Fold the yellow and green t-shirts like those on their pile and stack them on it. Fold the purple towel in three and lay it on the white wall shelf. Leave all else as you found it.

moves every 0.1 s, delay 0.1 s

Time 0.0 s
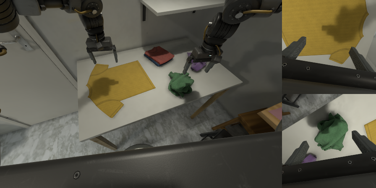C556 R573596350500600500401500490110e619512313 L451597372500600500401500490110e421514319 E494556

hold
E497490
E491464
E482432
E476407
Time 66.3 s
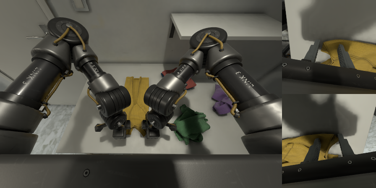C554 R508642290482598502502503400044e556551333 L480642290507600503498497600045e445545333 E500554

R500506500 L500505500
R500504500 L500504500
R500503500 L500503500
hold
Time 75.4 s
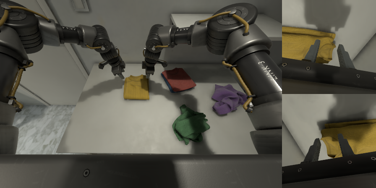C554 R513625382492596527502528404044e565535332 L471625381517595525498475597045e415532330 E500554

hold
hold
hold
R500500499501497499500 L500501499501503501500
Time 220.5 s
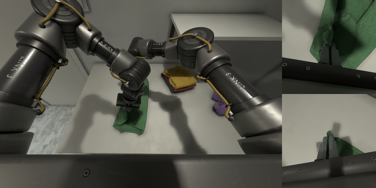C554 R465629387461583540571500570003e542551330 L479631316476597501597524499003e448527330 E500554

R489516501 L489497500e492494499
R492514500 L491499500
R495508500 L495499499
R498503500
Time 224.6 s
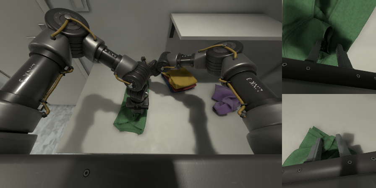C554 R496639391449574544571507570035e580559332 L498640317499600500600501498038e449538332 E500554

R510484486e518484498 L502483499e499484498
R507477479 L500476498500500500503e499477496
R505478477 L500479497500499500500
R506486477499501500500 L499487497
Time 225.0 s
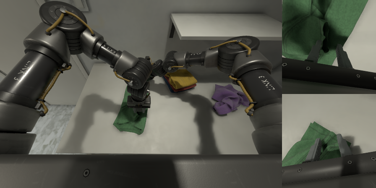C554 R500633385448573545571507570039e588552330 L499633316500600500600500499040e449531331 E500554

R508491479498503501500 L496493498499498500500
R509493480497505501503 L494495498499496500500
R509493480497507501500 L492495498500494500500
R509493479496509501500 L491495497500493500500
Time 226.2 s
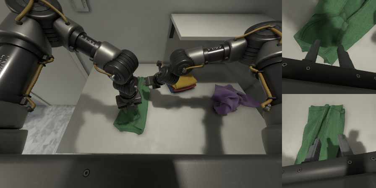C554 R512625359464580549593524529042e594541328 L486627314500600499595501532044e434528331 E500554

R510498481491518503500 L483498498499488500500
R510498481491518502500 L482498498499487500500
R510498482491518502500 L483498498499487500500
R509498482491518502500 L484499498500488500500
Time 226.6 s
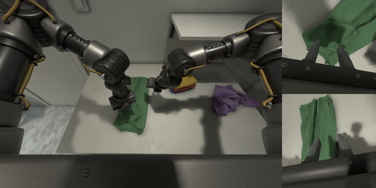C554 R516624351473584547595530502042e589537329 L478626313500600497587501549044e426528330 E500554

R509499483492517502500e485484500 L485499498500489501500
R508499483492516502500e486486500 L486499498499489501500
R507499484493516502500 L487499498499489500500
R506499484493515502500 L487500498499490500500
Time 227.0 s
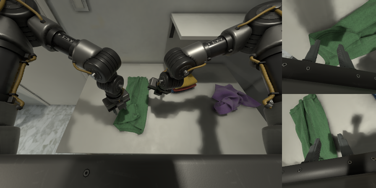C554 R520623344481588543592532476042e584531329 L472625313500600497578502562044e420527329 E500554

R506501484493514502500 L488501498499491500500e489498497
R506501485493514502500 L488500499500491500500
R505501484493514502500 L489500499500491500500
R505501484493515502500 L488501498500491501500
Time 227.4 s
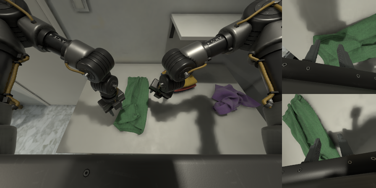C554 R522623337486592538583531454042e581529329 L467626312501600496569502572044e414527328 E500554

R504501485492515502500 L488501498499491501500
R505502485492516502500 L488501498499491500500
R505502485493516502500 L488501499500491500500
R504503484493516502500 L488501498500491500500
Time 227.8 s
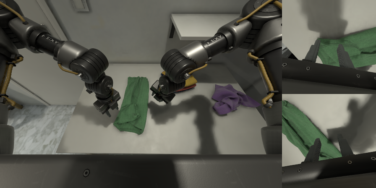C554 R524624331491595530570528434042e580528329 L462626311501600495559503581044e409528327 E500554

R504503484492516502500 L488501498500490500500
R504503484492515502500 L489502498499490500500
R504503485492515502500 L489502499499491501500
R504503486492516502500 L489502498499491501500
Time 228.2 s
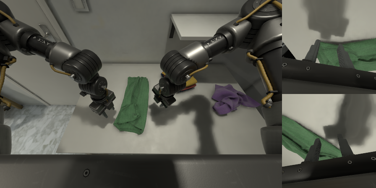C554 R526625325493597522552522418042e580529329 L458627311502600495547503588044e404528326 E500554

R504503486493516503500e504500499 L489502498500491500500
R504503486493515503500 L489502498500491500500
R504503486493514502500 L489502499500492500500
R503503487493514502500 L490502499500492500500
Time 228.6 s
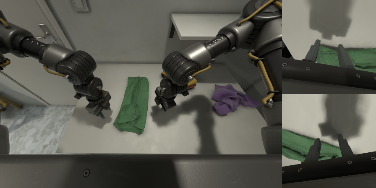C554 R528626319494599513532514406042e582529329 L453628310502600495536504593044e399529324 E500554

R503503488493514502500 L491502499499492500500
R503503489494513502500 L491501498499493500500
R503503489494512502500 L491501498500493500500
R503503489494512502500 L492502499500493500500
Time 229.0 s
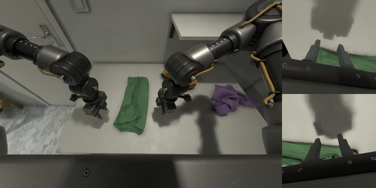C554 R529628314493600506513506401042e585531329 L449628309503600495526505597044e394530322 E500554

R503502490495511501500 L493502499500494500500
R502502491495510501500 L493501499500495500500
R502502492496509501500 L493501499500495501500
R502502493496508501500 L494501499499495501500
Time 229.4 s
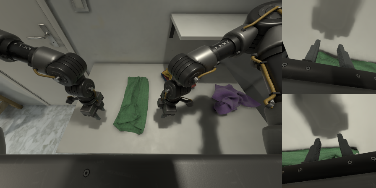C554 R530629310491600499497499400042e588533329 L446629309503600495517505598044e391531320 E500554

R502502494497506501500 L496501499499496500500
R502501495497505501500 L497501500500497500500
L498500500
R500500499
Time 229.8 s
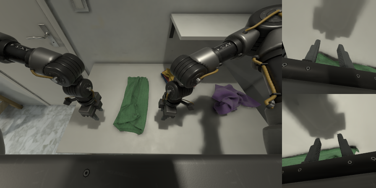C554 R531629308490599496489495401042e590535328 L444629309503600494512505599044e389532319 E500554

hold
L500500500
hold
R495500497500501501503 L503501498e504497502
R487501492 L510502495
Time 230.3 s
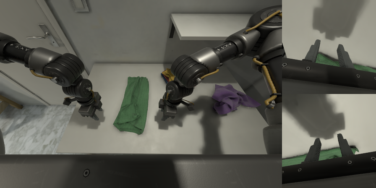C554 R530629307489599496488495401042e590535328 L445629309503600494512505599044e390531320 E500554

R479503487500501502500 L517502492500501499500
R473504483500501502500e466502507 L523503490500502499500
R469504481500502502500 L525504488500502499503
R467504480501502502500 L527505487
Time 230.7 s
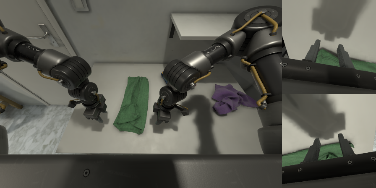C554 R519631301487599496486494401045e576536331 L453631305503600495514505599044e400532325 E500554

R469505480 L526505488499501499500
R473506483500501502500 L525506490
R475508486501501502500 L522507491500501499500
R477510488501500502500 L520510492501501499500
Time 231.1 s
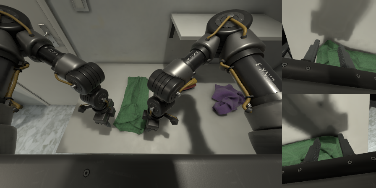C554 R508633294484599498484495401045e560539332 L463633300504600494515505599047e413535330 E500554

R481512491502500501500 L517512493502500498500
R485513494503500501500 L514514495503500498500
R491513495503500501500 L509513497503500498500
R496512497503500500500 L504512498502500499500
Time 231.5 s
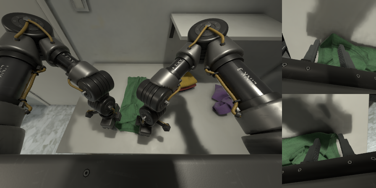C554 R501639291483599501485498401045e550545332 L469639298507600497515502599047e421541332 E500554

R499510499502500500500 L501511499502500500500
R500510500502500500500 L500511500502500500500e507507502
R500509501502500500500 L500509500503500499500e505507501
R500507500502500500500 L500507500
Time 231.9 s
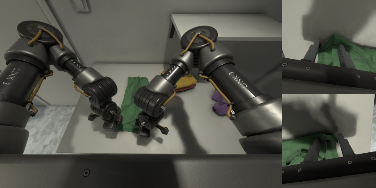C554 R501643291483598504485501401045e547549331 L469643298507600501515498599047e423545333 E500554

R500505500 L500505499501500500500
R500503500
R500502500500500500500
R500503500
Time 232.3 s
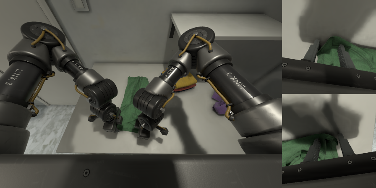C554 R501643291483598506485503401045e546548331 L469643298507600502515497599047e424546333 E500554

hold
R500502500499500500495 L500502500499500500493
L500502501
R500502502499500500491 L500502502499500500488
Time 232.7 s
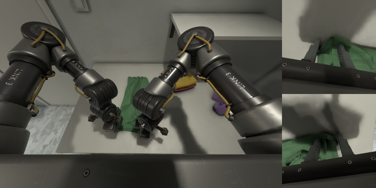C554 R501643292483598506485504401040e545548331 L469643299507600502515497599040e424545333 E500554

R500502502 L500502502
R501503502499500500494 L500502502499500500494
R501503503 L500502503
R501503503499500500494 L500503502499500500495
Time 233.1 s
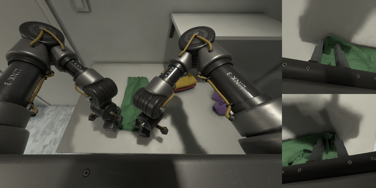C554 R501643293483598506485503401028e547548331 L469643300507600502515497599028e423545333 E500554

R501503503 L500503503
R500503503499500500493 L500502503499500500493
R500503504 L500503504
R500503503499500500494 L500503504499500500493
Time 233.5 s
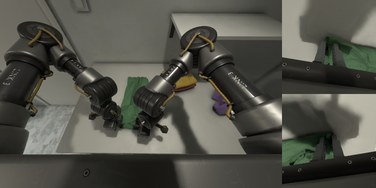C554 R501643294484598506485503401017e548548332 L469643301508600502515497599017e422545333 E500554

R501503504 L500503504
R501503503499500500495 L500503503499500500497
R501503504 L501503504
R501503503 L501503504
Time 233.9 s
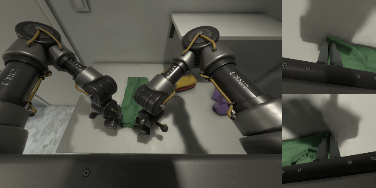C554 R501643295483598505485503401007e550548332 L470643302507600501516498599007e421545333 E500554

R501503504 L501503504
R501504504500500500500 L500503504
L500503504
R501503503
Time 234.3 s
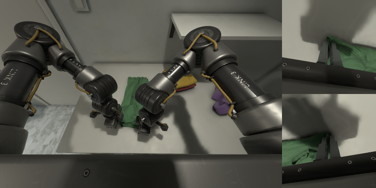C554 R501643296483598505485503401007e551548332 L470643303507600501516498599007e421545333 E500554

hold
hold
hold
hold
R501494504 L500494504
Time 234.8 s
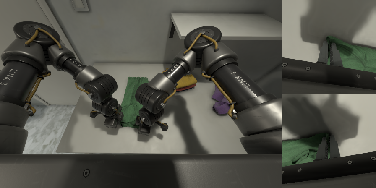C554 R501643296483598505485503401007e551548332 L470643303508600501516498599007e421545333 E500554

R502485508499500499500e506479500 L500484507
R502475510e509470499 L500475510499499499495
R502469511499500499500 L500469510
R502467512 L500467512
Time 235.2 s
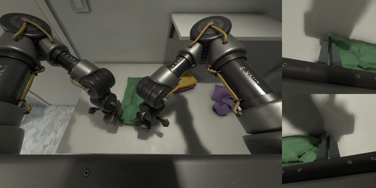C554 R502634299484599504485502401006e555538331 L470634306508600500515498599003e417536331 E500554

R503468515499499499500 L501467514499500500500
R504468519 L501468518
R504469523 L501469522499499499500
R504471525499500499500 L501471524499499499500e486476489
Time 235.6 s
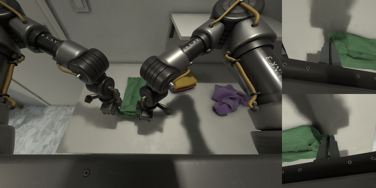C554 R504621307485599503486501401006e563527330 L470621313509600499514499599003e411525327 E500554

R504473527498500499500 L502473526499499499500e489479490
R504475530498499499500 L503476528499500499500e493484492
R504478532 L504479530499500499500e495488494
R504483534499500499500 L504483532499499499500e499491496
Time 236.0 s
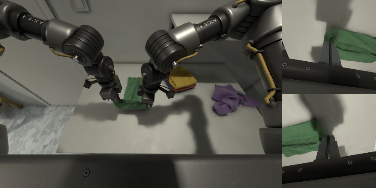C554 R505610320486599500487499401006e571520328 L472610326511599497514501599003e408518323 E500554

R504487535499500499500 L503486533499499499500
R504491537 L503490534
R504493538499499499500 L504493535499500500500
R504497538 L504497535499499500500
